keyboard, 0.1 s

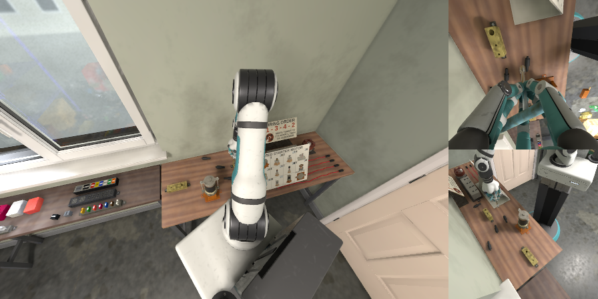R 70 760 589, -5 100 -5, -76 -7 -65, 2, tips 0 -8 146, 10 -4 147, 7 8 147, -4 7 148, -7 -3 149. Base. Camera 1008, 0 77 64, 100 0 0

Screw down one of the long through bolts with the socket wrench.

> a14 r10 s17 q3 z25
